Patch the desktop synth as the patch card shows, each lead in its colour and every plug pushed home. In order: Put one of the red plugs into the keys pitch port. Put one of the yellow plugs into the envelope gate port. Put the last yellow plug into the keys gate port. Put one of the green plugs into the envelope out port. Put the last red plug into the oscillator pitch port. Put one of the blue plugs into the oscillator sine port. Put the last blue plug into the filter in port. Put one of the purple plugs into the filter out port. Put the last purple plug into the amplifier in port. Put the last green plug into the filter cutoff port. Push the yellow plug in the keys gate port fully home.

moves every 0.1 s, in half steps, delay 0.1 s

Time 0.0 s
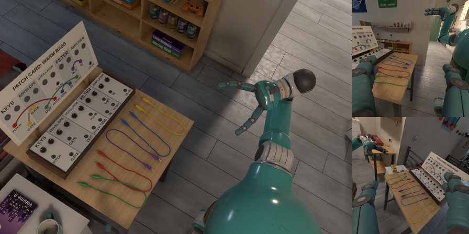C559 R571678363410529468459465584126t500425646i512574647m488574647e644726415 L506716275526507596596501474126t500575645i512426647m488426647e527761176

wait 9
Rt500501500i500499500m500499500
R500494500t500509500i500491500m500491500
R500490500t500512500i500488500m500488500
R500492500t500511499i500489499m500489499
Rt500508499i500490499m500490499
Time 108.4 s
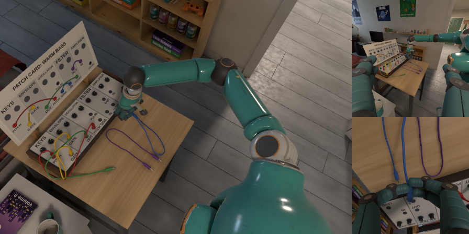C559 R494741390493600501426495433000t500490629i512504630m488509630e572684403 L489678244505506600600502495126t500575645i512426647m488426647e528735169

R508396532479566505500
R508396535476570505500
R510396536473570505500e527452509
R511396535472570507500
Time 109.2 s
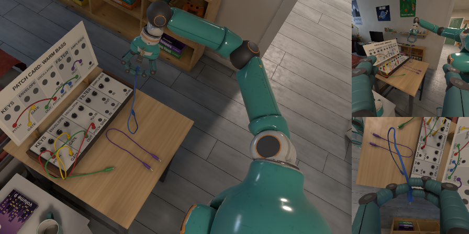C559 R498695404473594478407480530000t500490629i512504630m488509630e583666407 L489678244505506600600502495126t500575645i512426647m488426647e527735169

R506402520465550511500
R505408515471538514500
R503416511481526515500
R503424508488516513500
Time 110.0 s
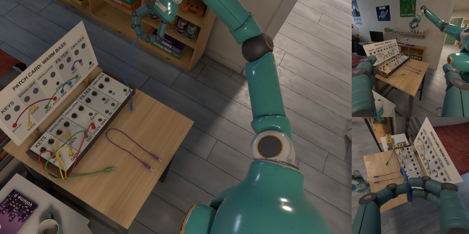C559 R500659409445577467433484573000t500490629i512504630m488509630e589657406 L489678244505506600600501495126t500575645i512426647m488426647e527735169

R539474482
R539484482
R538492483
R538496483
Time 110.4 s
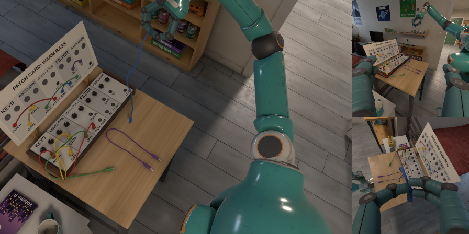C559 R507653405445577467433483573000t500490629i512504630m488509630e596653406 L489678244505506600600502495126t500575645i512426647m488426647e527735169

R540500483
R540504483
R539510482
R537518480
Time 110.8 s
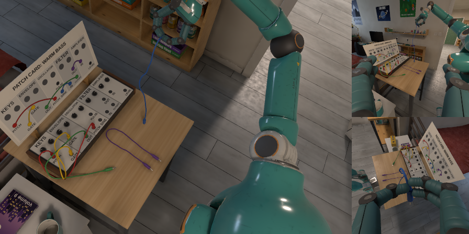C559 R515653401445577468433483573000t500490629i512504630m488509630e609646402 L489678244505506600600502495126t500575645i512426647m488426647e527735169

R537528480
R538536483499502501500
R525546491e536488479
R508556497e516510501
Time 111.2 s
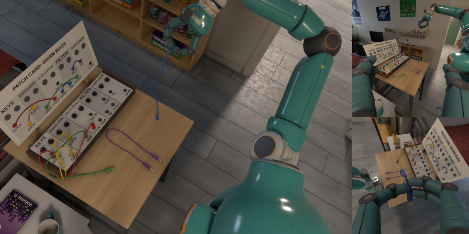C559 R523659397445577468434483573000t500490629i512504630m488509630e624630390 L489678244505506600600502495126t500575645i512426647m488426647e527735169

R496568499497498497500
R490578499496498493500
R484586496496500493500
R479594497500502494500
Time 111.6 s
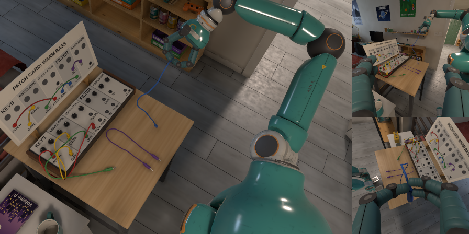C559 R523673396446577466433486573000t500490629i512504630m488509630e625633391 L489678244505506600600501495126t500575645i512426647m488426647e528735169

R469602493508504500500
R456606489516506506500
R440604485516508518500
R427600484512510528500
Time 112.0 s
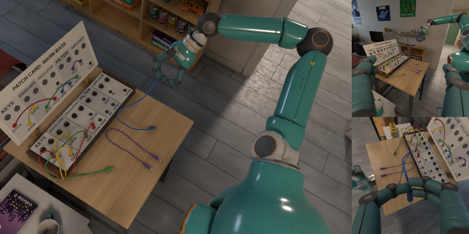C559 R516695395446579471435482574000t500490629i512504630m488509630e620637396 L489678244505506600600501495126t500575645i512426647m488426647e528735169

R419590482501512540500
R416580482489516547500
R434558485482516543500
R454538490481516535500
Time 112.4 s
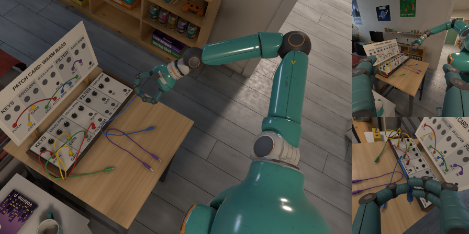C559 R499714392425562478449466579000t500490629i512504630m488509630e612650403 L489678244505506600600502495126t500575645i512426647m488426647e528735169

R463528496481518529500
R464528494478518529500
R462530494472522534500
R457534493463530540500e513690477
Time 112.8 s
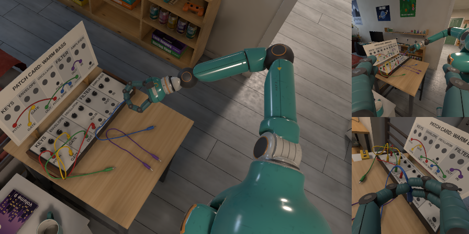C559 R489721390410539480467469589000t500490629i512504630m488509630e611670407 L489678244505506600600502495126t500575645i512426647m488426647e528735169

R450538489462534541500e498700452
R443542485460536540500e478696427
R441546484467530530500e460660422
R444546484479518516500e454608435
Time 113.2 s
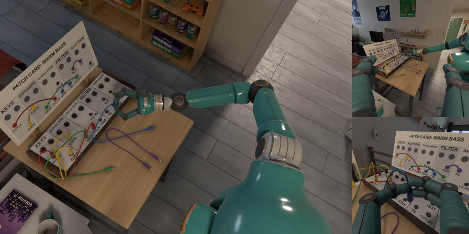C559 R479729389400508497496490599000t500490629i512504630m488509630e610711397 L489678244505506600600502495126t500575645i512426647m488426647e528734169

R453542489489508506500e456570451
R463538493e466552457
R477528495e478534468
R491512497e491514486
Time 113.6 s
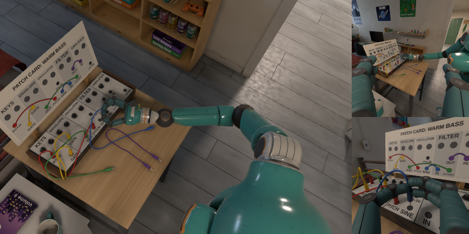C559 R469738388400501506506500600000t500490629i512504630m488509630e601729385 L489678244505506600600501495126t500575645i512426647m488426647e527735169

Re499502499
hold
hold
hold
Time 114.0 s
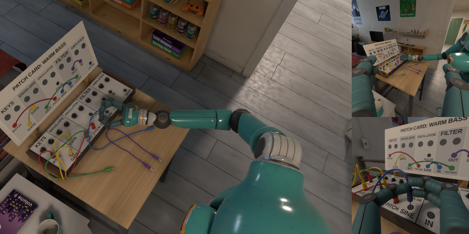C559 R467740388400501506506500600000t500490629i512504630m488509630e600731383 L489678244505506600600501495126t500575645i512426647m488426647e527735169

R494508500
R490516499
R493514499
hold
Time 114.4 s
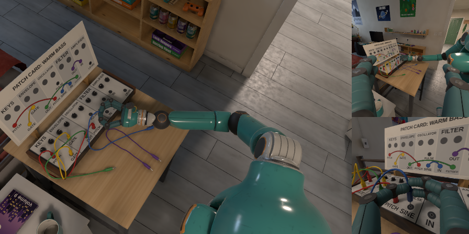C559 R466741387400501506506500600000t500490629i512504630m488509630e599733381 L489678244505506600600502495126t500575645i512426647m488426647e527735169

hold
hold
R497500497503500497500
R497502497507500493500e492448553
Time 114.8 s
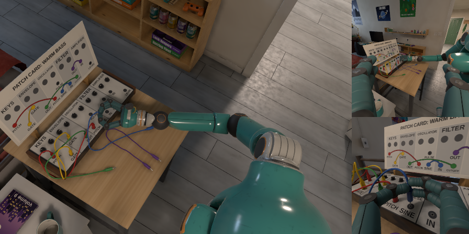C559 R466742387400501506506500600000t500490629i512504630m488509630e599734380 L489678244505506600600502495126t500575645i512426647m488426647e527735169

R500504503504500493500e492454544
hold
R500504500
R499504499
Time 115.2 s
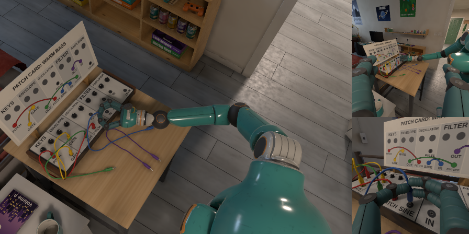C559 R466743387400505506506497600000t500490629i512504630m488509630e598727387 L489678244505506600600502495126t500575645i512426647m488426647e527735169

R500508500
R500510500
hold
R500504500
